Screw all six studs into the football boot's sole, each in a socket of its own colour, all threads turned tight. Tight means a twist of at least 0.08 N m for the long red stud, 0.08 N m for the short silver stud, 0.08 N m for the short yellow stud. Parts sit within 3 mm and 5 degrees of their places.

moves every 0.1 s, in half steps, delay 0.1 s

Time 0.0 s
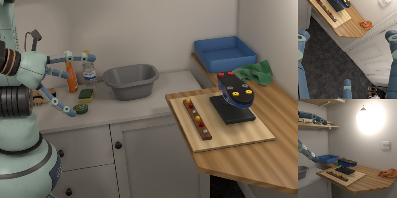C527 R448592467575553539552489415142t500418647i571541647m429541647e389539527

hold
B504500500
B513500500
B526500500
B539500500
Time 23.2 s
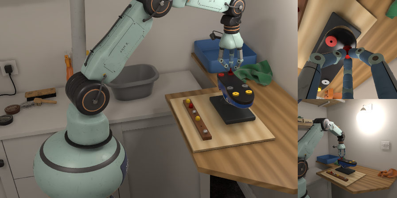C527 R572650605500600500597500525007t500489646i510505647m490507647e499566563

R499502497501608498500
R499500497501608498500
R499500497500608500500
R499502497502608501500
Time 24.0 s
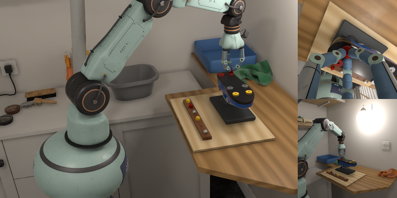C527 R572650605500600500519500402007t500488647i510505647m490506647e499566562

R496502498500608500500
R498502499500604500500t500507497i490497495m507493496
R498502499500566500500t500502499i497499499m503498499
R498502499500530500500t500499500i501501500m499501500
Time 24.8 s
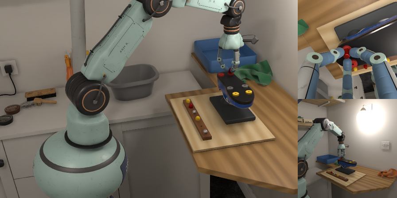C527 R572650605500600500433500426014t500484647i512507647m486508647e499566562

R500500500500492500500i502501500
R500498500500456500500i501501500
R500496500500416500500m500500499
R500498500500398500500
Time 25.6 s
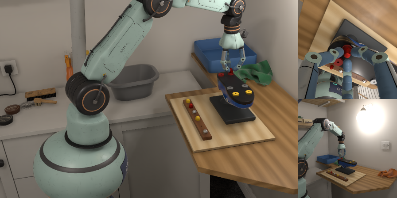C527 R572650605500600500522500402017t500483647i515508647m485508646e499566562

R500500500500392500500
R500500500500392500500
R500500500500392500500
R500500500498392499500
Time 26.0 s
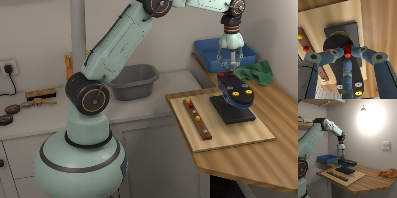C527 R572650605500600500590500457017t500484646i515508647m485508646e499566562

R500500500498392499500
R500500500500390500500
R500500500499394502500
R500500500499392502500
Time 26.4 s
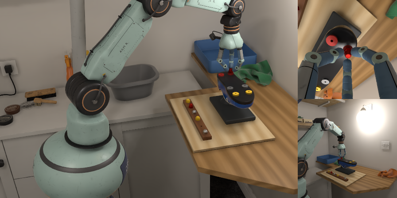C527 R572650605500600500597500526017t500484646i515508647m485508646e499565562

R499500502500392500500
R500500500500392500500
R500500500498394499500
R500500500498392499500
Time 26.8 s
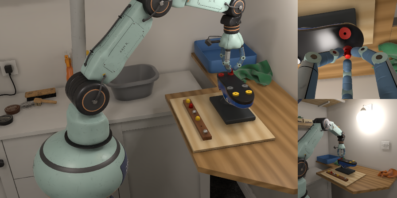C527 R572650605500600500547500588017t500484646i515508647m485508646e499565562

R500500500500390500500
R500500500499392502500
R500500500500392500500
R500500500500394500500
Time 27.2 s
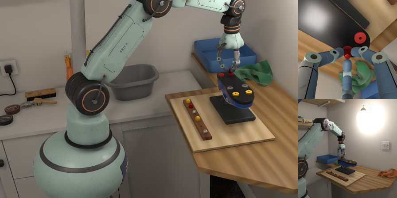C527 R572650605500600500459500591017t500484646i515508647m485508646e499566562

R500500500498392499500
R500502500498392499500
R500502500500400500500t500504500i495497499m504498500
R500502500500436500500
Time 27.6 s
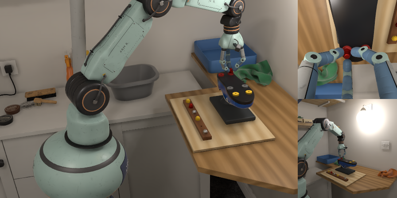C527 R572650605500600500405500533017t500484646i514508647m485508646e499566562

R500500500500472500500t500504500i495498500
R500500500t500499500i496498500m504498500
R500500500500498500500t500501499i499500499m501499499
Rt500504498i495497497m505497497
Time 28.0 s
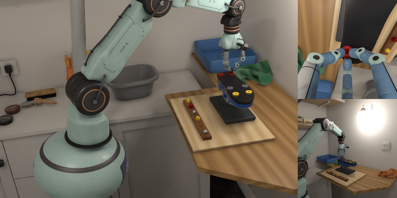C527 R572650605500600500401500512010t500486647i510506647m488507647e499566562

Rt500508497i492495495m509495495
R500500500500508500500t500509496i490494494m511494494
R500500500500546500500
R500500500500586500500
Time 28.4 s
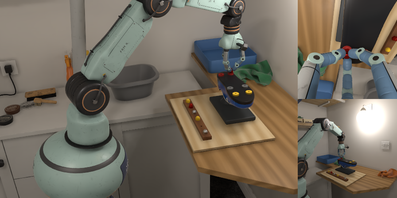C527 R572650605500600500401500514007t500488646i509505646m489506646e499566562

R500500500500604500500
R500500500500608500500
R500500500500608500500
R500500500500608500500
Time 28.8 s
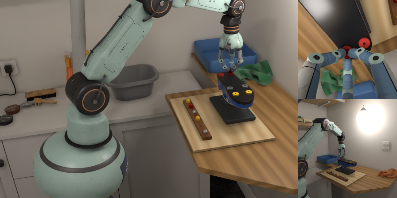C527 R572650605500600500443500582007t500488646i510505646m490507646e499566563

R501500498500606500500m508492494
R501502498501606498500
R501502498501606498500
R501500498502608501500
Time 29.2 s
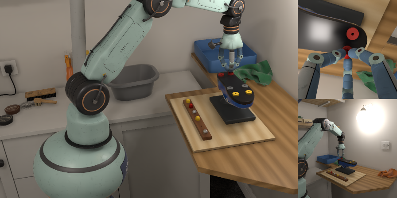C527 R572650605500600500519500598007t500488646i510505646m490507646e499566563

R501500498502610501500
R501500498500608500500
R499500497500606500500
R499502497500608500500i489495494m507491495
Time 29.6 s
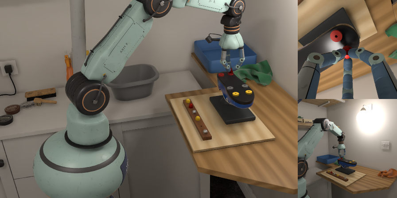C527 R572650606500600500579500561007t500488646i510505646m490507646e499566563

R499502497500608500500
R499500497500606500500
R499502497500608500500
R499502497501610498500
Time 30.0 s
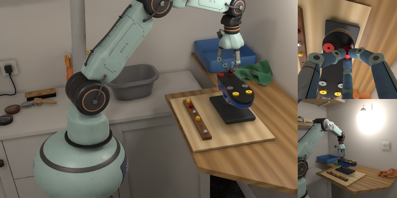C527 R572650605500600500599500485007t500488646i510505646m490507646e499566563

R499502497501608498500
R498502499500608500500
R498502499502608501500
R498502499500606500500
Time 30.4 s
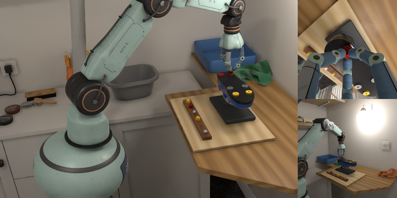C527 R572650605500600500556500417007t500488646i510505646m490506645e499566563

R498502499500608500500
R498502499500608500500i488496494m507493496
R498502499500608500500
R498502499500602500500t500506498i491497496m505494497
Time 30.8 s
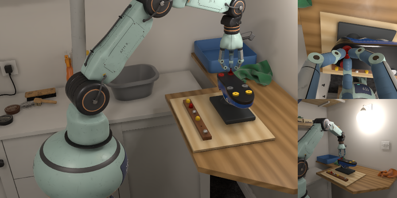C527 R572650605500600500469500405007t500488646i510505646m490506646e499566563

R498502499500566500500t500502499i497499499m502498499
R498502499500528500500t500499500i501500500m499501500
Rt500498500i503501500m498502500
R499502502500502500500
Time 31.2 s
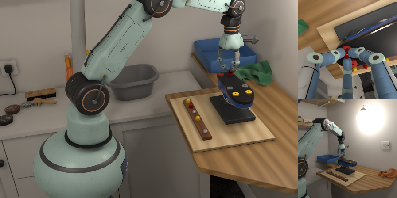C527 R572650605500600500433500426010t500486646i511504646m489507646e499566562

hold
Rt500500499
R500500500500492500500
R500498500500454500500m500499500
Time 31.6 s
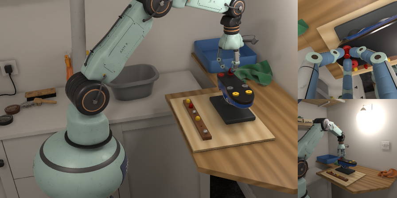C527 R572651605500600500433500426013t500485646i513506646m488508646e499566563

R500498500500414500500
R500498500500396500500
R500498500500394500500
R500500500500392500500
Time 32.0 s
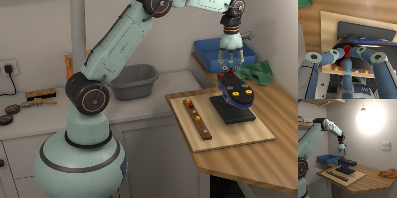C527 R572650605500600500481500402013t500485646i513506646m487507646e499566562

R500500500500390500500
R500500500500392500500
R500500500498392499500
R500500500497394501500
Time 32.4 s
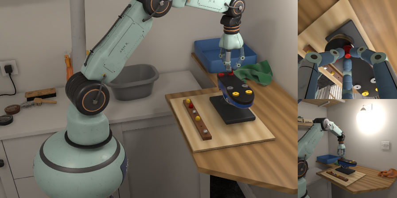C527 R572650605500600500558500419013t500485646i513506646m487507646e499565562

R500500500499392502500i499500500
R500500500500394500500
R501500498500394500500
R500500500500392500500
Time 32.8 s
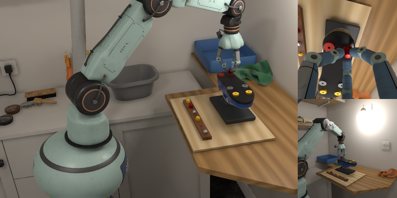C527 R572650605500600500600500496013t500485646i513506646m487507646e499566562

R500500500499392502500
R500500500497394501500
R500500500500394500500
R500500500500392500500
